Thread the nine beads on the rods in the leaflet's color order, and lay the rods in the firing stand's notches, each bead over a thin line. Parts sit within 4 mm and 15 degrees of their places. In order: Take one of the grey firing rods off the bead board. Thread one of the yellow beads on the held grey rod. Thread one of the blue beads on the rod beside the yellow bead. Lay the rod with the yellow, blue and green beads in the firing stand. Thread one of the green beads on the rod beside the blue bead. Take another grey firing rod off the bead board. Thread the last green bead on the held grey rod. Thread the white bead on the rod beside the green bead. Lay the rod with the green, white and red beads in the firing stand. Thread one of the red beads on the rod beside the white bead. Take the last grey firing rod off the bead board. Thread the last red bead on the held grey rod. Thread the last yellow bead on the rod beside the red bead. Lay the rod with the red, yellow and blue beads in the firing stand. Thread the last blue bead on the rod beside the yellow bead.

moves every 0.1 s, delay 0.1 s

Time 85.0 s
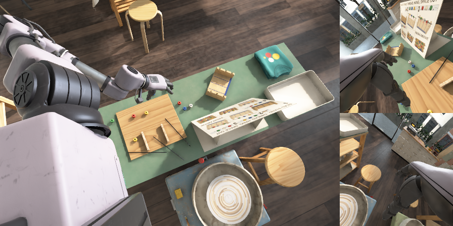C572 R641665170500600500594500535096t515488623i526605624m505606625r484606622l460602603e541635150 L489678327500600500406500465096t515512623i526395624m505394625r484394622l460398603e395591329 E570572

hold
Rm500498500
Rm500481499r501490501l500498501
Rm500456485r504458494l505476507
Rm500444462r505436467l511447495
Ri500499500m500457456r504447447l512439467
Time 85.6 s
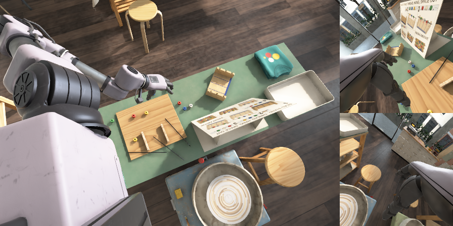C572 R641665170500600500594500535081t515488623i526605624m505563611r488564615l466577610e541635150 L489678327500600500406500465096t515512623i526395624m505394625r484394622l460398603e395591329 E570572

Rm500481467r501476456l508460453
Rr500496477l502488464
Ri500501500m500499494r500499493l499501484
Rm500500496r500500495l500501494
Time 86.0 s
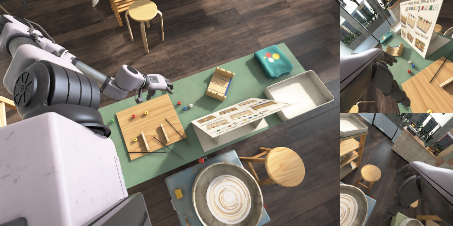C572 R641665170500600500594500535071t515488623i526604625m505544578r489540571l473537564e540635150 L489678327500600500406500465096t515512623i526395624m505394625r484394622l460398603e395591329 E570572

Lm500502500
Lm500519499r501511501l500502501
Rl500500499 Lm500544485r504542494l505524507
Lm500556462r505563467l511553495
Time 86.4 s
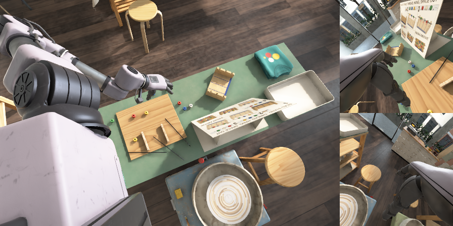C572 R641665170500600500594500535072t515488623i526605625m505544575r489540567l473538560e541635150 L489678327500600500406500465092t515512623i526395624m505415623r485409623l461404606e395591329 E570572

Li500501500m500543456r504552447l512561467
Lm500519467r501524456l508540453
Lr500505478l502512464
Li500499500m500501494r500501493l499499484
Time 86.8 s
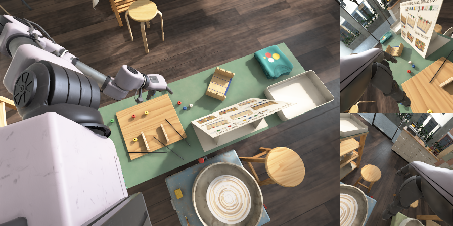C572 R641665170500600500594500535072t515488623i526605625m505544575r489540567l473538559e541635150 L489678327500600500406500465071t515512623i526396625m505456579r489460571l473463566e395591329 E570572

Ri500499500 Lm500500496r500500495l500499494
R493504503500501500500t500503501i500496501
R483511509500503501500t500507501i499493501
R471519514500506502500t500510501i499491501 Lr500500499l500500499
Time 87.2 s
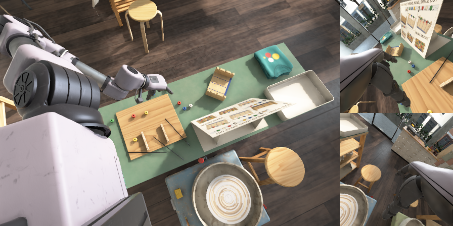C572 R638667171499600500594500533067t515491624i525601625m505544575r489540566l473538559e537637151 L489679327500600500406500465072t515512623i526395625m505456575r489460567l473462560e395591329 E570572

R462522517500508503500t500511500i499490500
R455521517500510503500t500510498i499490497
R453518515500512502500t500511493i499490493
R450515512501514501500t500511489i499490489
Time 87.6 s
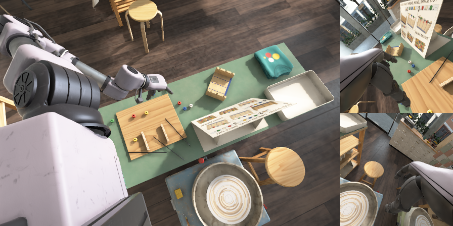C572 R620675178497600500598503520046t515505622i524587623m505544575r489540566l473538559e521645156 L489678327500600500406500465072t515512623i526395625m505456575r489460566l473462559e395591329 E570572

R447512509502515501500t500511486i499490487
R448508505502516501500t500510490i499490490
R448504501502517501500t500510495i499490495
R449500497502518500500t500510499i499490499
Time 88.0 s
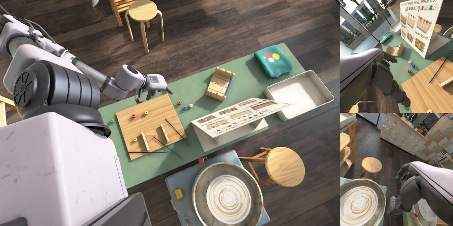C572 R601678180497600504600503500028t515517609i523575610m505544575r489540566l473538559e504650160 L489678327500600500406500465072t515512623i526395625m505456575r489460566l473462559e395591329 E570572

R451496493502518500500t500511500i499490500
R461495492502515500500t500510500i499495500
R472495493501512500500i499495500
R484496495501507500500t500500499i500499500
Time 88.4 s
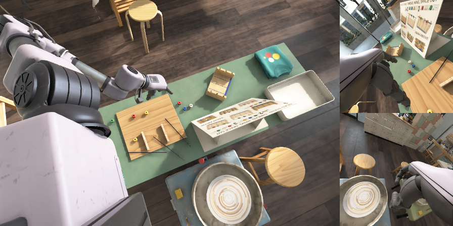C572 R581676177499600507597503474009t515530609i523565610m505544575r489540566l473538559e481650166 L489679327500600500406500465072t515512623i526395625m505456575r489460566l473462559e395591329 E570572

R493498498t500499498i499492497m500500498r500500498l500500499
Rt500495500i500498500m500500499r500500499l500499500
Rt500499500l500500501
Rt500502500i500501501m500500501r500500501l500500501
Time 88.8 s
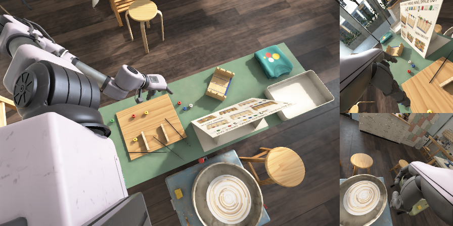C572 R579676177499600508596503472010t515527608i522561609m505544573r489540565l473537559e479649166 L489678327500600500406500465072t515512623i526395625m505456575r489460566l473462559e395591329 E570572

Rt501510497i499492496m500500499r500500499l500501499 B498501503
Rt500503500i500499500m500500501r500500501l500500499 B494503511
Rt501504499i500497499m500500499r500500499 B489507523
Rt499498502i500505503m500500501r500500501l500500501 B483510536
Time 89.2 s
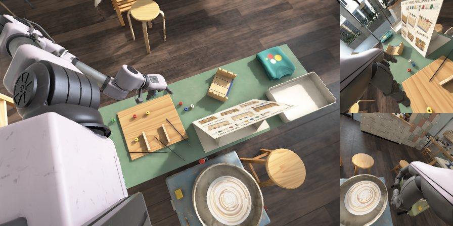C572 R575676181499600508596503472002t516533607i522557608m505544574r489540566l473538559e475650171 L486679332500600500406500465072t515512623i526395625m505456575r489460566l473462559e393591335 E570572

Ri500503501 B478513546
B472516556
Rt500499500 B468518564
B464519572
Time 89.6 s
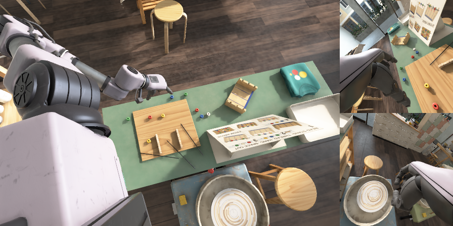C572 R574678189499600508597503476005t515532609i522561609m505544574r489540566l473538560e474652174 L477681335500600500408500461072t515512623i526395625m505456575r489460566l473462559e383594334 E570572

B462520577
B461521579
R501500500500500500500 B460521581
B460521580
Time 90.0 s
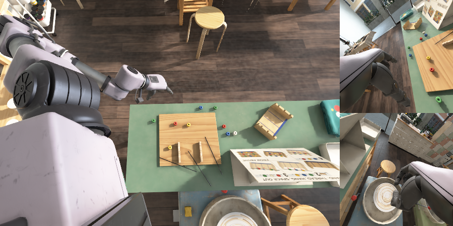C572 R575678181499600508596503473005t515532608i522561609m505544574r489540566l473538560e476652168 L484681330500600500407500464072t515512623i526395625m505456575r489460566l473462559e395594333 E570572

R500500499 B460521579
R499500499 B463520573
B466518569
B471516560
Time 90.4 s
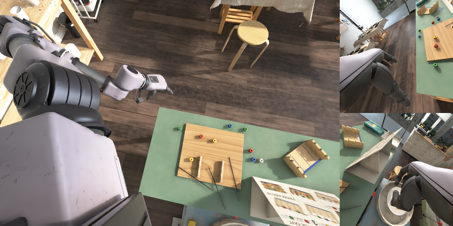C572 R573678183498600507596504472006t515532608i522561609m505544574r489540566l473538560e474652171 L482681333500600500406500465072t515512623i526395625m505456575r489460566l473462559e393594336 E570572

B475514553
B480512542
B485509530
B491505518
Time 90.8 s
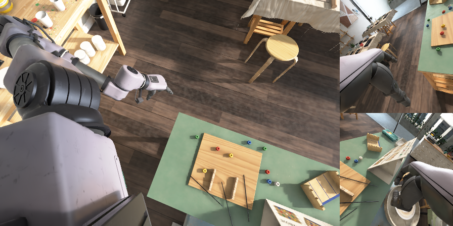C572 R577677188498600508596504473006t515532608i522561609m505544574r489540566l473538560e477651176 L485680337500600500407500464072t515512623i526395625m505456575r489460566l473462559e391593338 E570572

hold
hold
hold
hold
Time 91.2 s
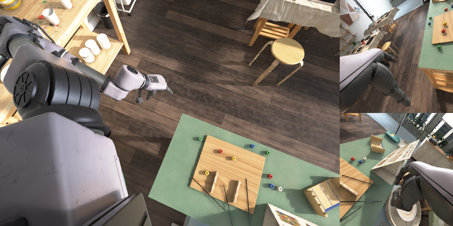C572 R576679179499600508595503470006t515532608i522561609m505544574r489540566l473538560e475652170 L489681331500600500406500467072t515512623i526395625m505456575r489460566l473462559e395594335 E570572

hold
R500502500 L500502500e500502500
R500507500e500507500 L500507500e500507500
R500513500e500514500 L500513500e500514500
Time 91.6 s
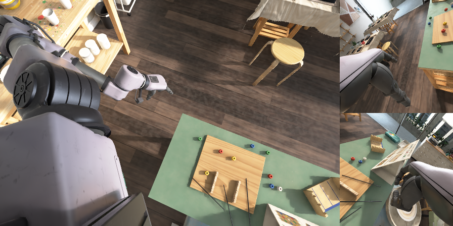C572 R575680179499600508595503470006t515532608i522561609m505544574r489540566l473538560e475653170 L488682331500600500406500467072t515512623i526395625m505456575r489460566l473462559e394595335 E570572

R500519500e500519500 L500520500e497524494
R500525500e499521499 L500525500e491538481
R500527500e498521499 L500527499e491542477
R500524499e499521500 L501524499e495532488
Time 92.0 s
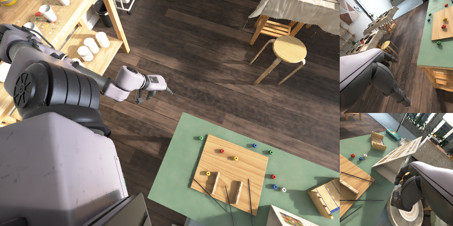C572 R576684182499600508596504471006t515532608i522561609m505544574r489540566l473538560e475655172 L487686333500600500406500466072t515512623i526395625m505456575r489460566l473462559e390603330 E570572

R500520500e500521500 L501521500e500523499
R500520501e500522500 L500520501e501519503
R500521500e500522500 L500521500e500521501
R500521500e500521500 L500521500e500522499
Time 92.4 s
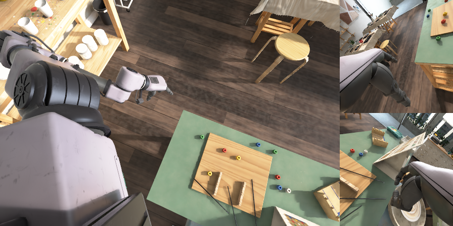C571 R580686183499600508596503471006t515532608i522561609m505544574r489540566l473538560e480658173 L492688334500600500406500466072t515512623i526395625m505456575r489460566l473462559e395605331 E570572

R500521500e500521500 L500521500e499522499
R500521500e500521500 L500521500e500520501
R500521500e500522500 L500521500e500520501
R500521500e500522500 L500521500e500521500
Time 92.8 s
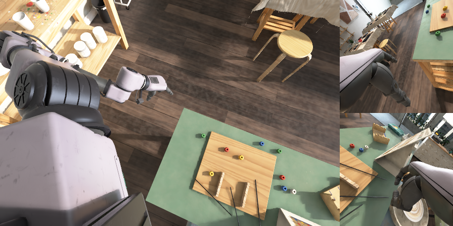C572 R578682181499600508596503471006t515532608i522561609m505544574r489540566l473538560e477653171 L489684332500600500406500466072t515512623i526395625m505456575r489460566l473462559e393601329 E570572

R500520500e500521500 L500520499e501519502
R500518500e501521500 L500519500e503514507
R500515500e502522501 L500516500e510501523
R500509500e502515501 L500509500e510495521
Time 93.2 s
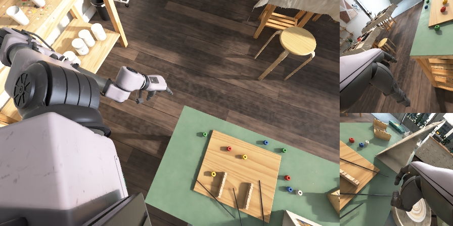C572 R578681182499600508596503472006t515532608i522561609m505544574r489540566l473538560e478654172 L488683333500600500406500465072t515512623i526395625m505456575r489460566l473462559e393598334 E570572

Le505497509
L500500500
hold
hold
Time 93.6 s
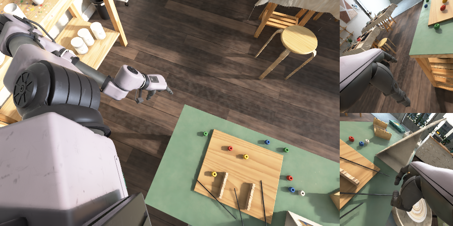C571 R578674180499600508596503471006t515532608i522561609m505544574r489540566l473538560e478648170 L489677331500600500406500466072t515512623i526395625m505456575r489460566l473462559e395590335 E570572

hold
R500500500 E494510
E475507
E446503
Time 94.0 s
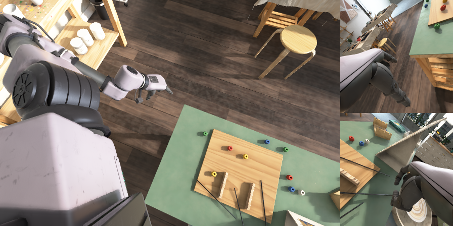C571 R578675181499600508596503472006t515532608i522561609m505544574r489540566l473538560e478648170 L488677331500600500406500465072t515512623i526395625m505456575r489460566l473462559e395589335 E569572

E412498
E381492
E359486
E347481
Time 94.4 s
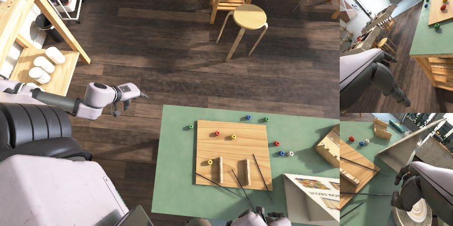C571 R590677207497600507600503501006t515532608i522561609m505544574r489540566l473538560e498651168 L460680325500600500421500439072t515512623i526395625m505456575r489460566l473462559e370592300 E544570

E349481
E363482
E387485
E419489
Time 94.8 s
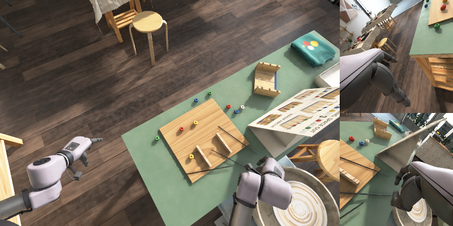C567 R590678263493600504580503561006t515532608i522561609m505544574r489540566l473538560e540652176 L416681280500600500473500404072t515512623i526395625m505456575r489460566l473462559e358593206 E509566

hold
hold
hold
hold
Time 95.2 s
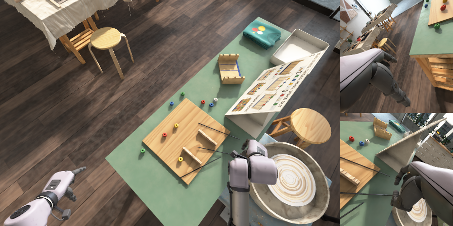C565 R579677289492600502560503580006t515532608i522561609m505544574r489540566l473538560e553651191 L406680258500600500499500400072t515512623i526395625m505456575r489460566l473462559e370592172 E500565

hold
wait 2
R499511502
R499522504500499500500
R499532504
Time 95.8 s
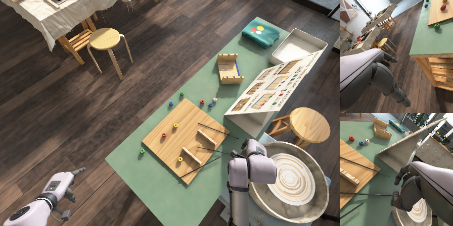C565 R578680290492600501560504580006t515532608i522561609m505544574r489540566l473538560e553651191 L406680257500600500500500400072t515512623i526395625m505456575r489460566l473462559e370592171 E500565

R500535503
R500531501
R499522499
R500512499
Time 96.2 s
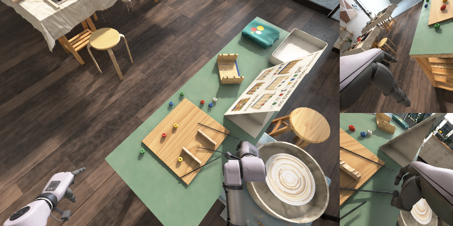C565 R578693291492600501559504581006t515532608i522561609m505544574r489540566l473538560e554651190 L406680257500600500500500400072t515512623i526395625m505456575r489460566l473462559e370592171 E500565

hold
R500500500
hold
R500501500
R500507500
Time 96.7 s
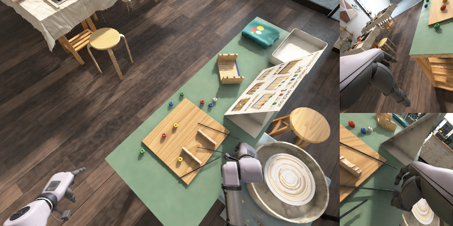C565 R578695290492600501559503581006t515532608i522561609m505544574r489540566l473538560e554651189 L406680257500600500500500400072t515512623i526395625m505456575r489460566l473462559e370592171 E500565

R499513499
R499514499
R500511500
R500506500
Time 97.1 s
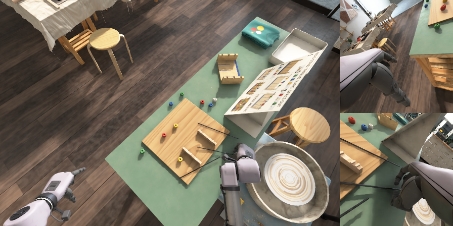C565 R577700290492600501559504581006t515532608i522561609m505544574r489540566l473538560e554651189 L406680257500600500500500400072t515512623i526395625m505456575r489460566l473462559e370592171 E500565

R500502500
hold
Ri500501501
Rt500502500i500499500
Rt500505500i499496500
hold
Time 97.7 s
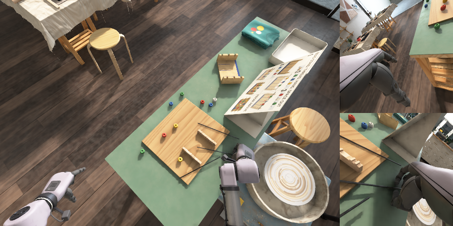C565 R578701290492600502559503581005t515533608i522560609m505544574r489540566l473538560e554651189 L406680257500600500500500400072t515512623i526395625m505456575r489460566l473462559e370592171 E500565

Rt500504500i500496500
Rt500503500i500496500
Ri500496501
Rt500503501i500496501
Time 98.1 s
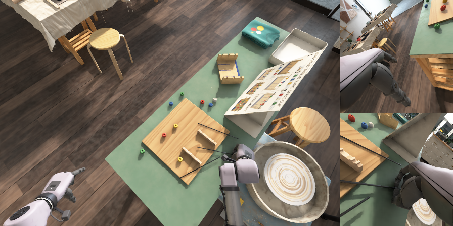C565 R578701290492600501559503581000t515538608i522555609m505544574r489540566l473538560e554651189 L406680257500600500500500400072t515512623i526395625m505456575r489460566l473462559e370592171 E500565

Rt500503500i500496500
Rt500500499i500499499
Rt501502498i500498498m500500498r500500498l500500498
Rt501505497i500496497m500500497r500500497
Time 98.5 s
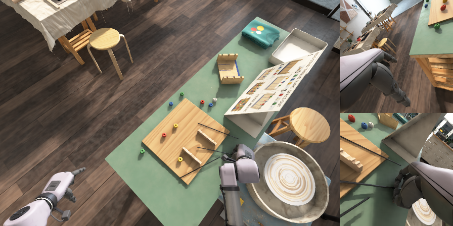C565 R578701290492600502559503581000t515539608i521552610m505544574r489540566l473538560e554651189 L406680257500600500500500400072t515512623i526395625m505456575r489460566l473462559e370592171 E500565

Ri500495497l500500497
Rm500500497r500500497
Rt501505498i500495498m500500497r500500497l500500498
Rm500500497l500500498
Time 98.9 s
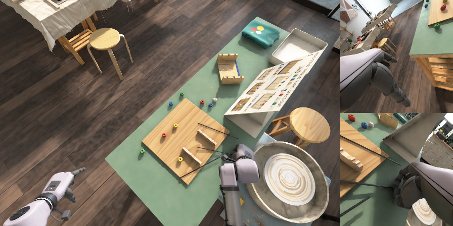C565 R578701290492600501559503581000t515539607i521552608m505544571r489540562l473538557e554651189 L406680257500600500500500400072t515512623i526395625m505456575r489460566l473462559e370592171 E500565

Rm500500497r500500497l500500498
R500500500m500500497l500500498 L500500501t500499500i500502500
R500492500500500502500m500500497r500501497l500501498 L504497510501499497500t500496501i499505501
R500482500500500504500 L508494521501497494500t500492501i499508501
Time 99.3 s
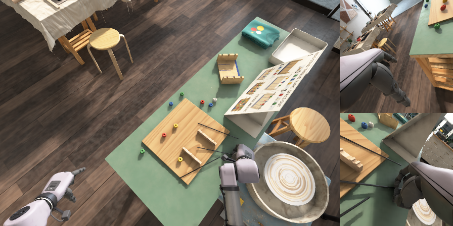C565 R577701290492600501559504581000t515540607i521551609m505544567r489540559l473538554e554651189 L406680258500600500500500400070t515511623i526397625m505456575r489460566l473462559e372595170 E500565

R497470506502497504500t501503499i500496498m500500497r500501498l500501498 L513494534501498492500t500490501i499509501
R492463514503494504500t501502499i500497498m500501499r500501499 L517496542501501490500t500489500i499510500
R485460523505491504500m500500501r500501501 L519499547502503489500t500489500i499510500
R480462529506488503500 L517501547502504490500t500489500i499510500
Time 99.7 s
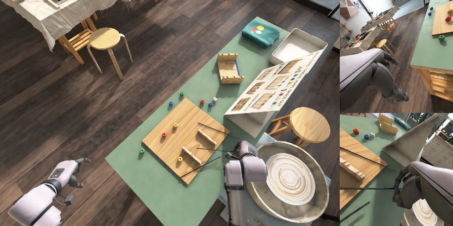C565 R575688294486599504555504584000t515540607i521551609m505544564r488542557l473539552e555651193 L412678273513599502501502400052t515500624i525408626m505456575r489460566l473462559e384617172 E500565

R476463532507486503500r500500502l500500501 L516504548501506490500t500488500i499510500m500500499r500500499l500500499
R475465534508486502500 L515506549501507491500t500498500i500500499r500499500l500501500
R474466535509485502500 L514506550500507492500t500499500i500501500r500500501l500500501
R474468535508485503500 L514506549500506492500t500502500i500499500r500500501l500500501
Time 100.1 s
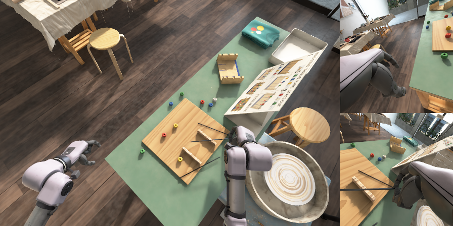C565 R565673308482598511537496593000t515540607i521551609m505544566r488542559l473539553e549652206 L419680293527596501493503400039t515490624i524416625m505456574r489460566l473463559e398637189 E500565

R475469535508485503500 L515506548499506492500
R475469536508485503500 L515506548499507492500
R474469536508485504500 L516505548498507492500
R474469537508485504500 L517504546497507493500
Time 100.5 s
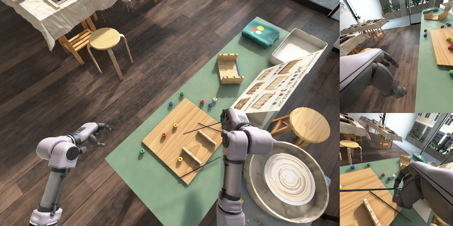C565 R554659323476595518516486598000t515540607i521551609m505544566r488542559l473539553e546650221 L426683313538592496484503401040t515491624i524416626m505456574r489460567l473463560e409644213 E500565

R475470536508485504500 L516502537497506494500
R475470536507485505500 L513501526497504495500
R475469535507485506500 L507501513498502498500
R475470534507485506500 L502501504
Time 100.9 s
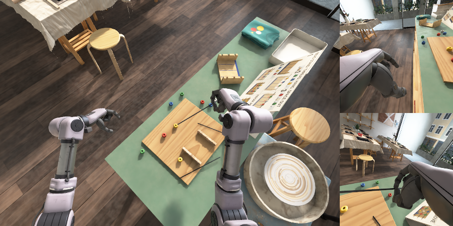C565 R544648336467592521498477597000t515540607i521551609m505544566r488542559l473539553e546647233 L432683326545588489476500403040t515491624i524416626m505456574r489460567l473463560e415644227 E500565

R475470535507485506500
R475470536506485506500
R475469537506485506500
R475469537506486507500 Lm500500501
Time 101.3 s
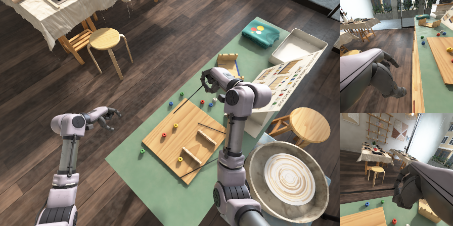C565 R533635351456587521479467592000t515540607i521551609m505544566r488542559l473539553e548640249 L433683327545588489476500403040t515491624i524416626m505456574r489460567l473463560e416644229 E500565

R475470536506486507500
R476470535505486507500
R477471534504486507500
R479474532503487507500
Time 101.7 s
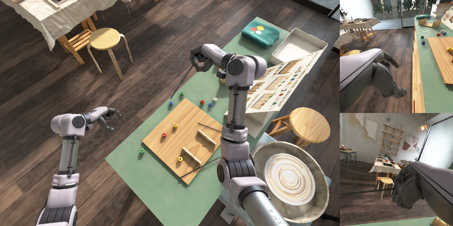C565 R521622365444581517464458583000t515540607i521551609m505544566r488542559l473539553e550628266 L433684327545589489476500403040t515491624i524416626m505456575r489460567l473463560e416644229 E500565

R484480525503491506500
R489485518502494505500
R495494509
R498498504500499501500
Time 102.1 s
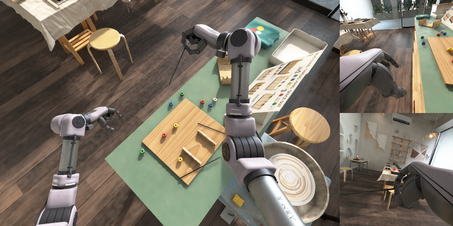C565 R513612376435575510455451575000t514540607i521551609m505544566r488542559l473539553e552613278 L433684327545588489476500403040t515491624i524416626m505456575r489460567l473463560e416644229 E500565

hold
hold
hold
hold
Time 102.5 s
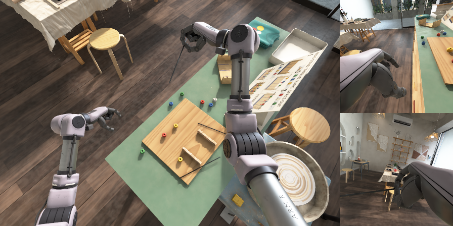C565 R513612377435575510455451574000t514540607i521551609m505544566r488542559l473539553e552613278 L433683327545588489476500403040t515491624i524416626m505456575r489460567l473463560e416644229 E500565

hold
R501501501
Rt503503500m500500501l500500501
hold
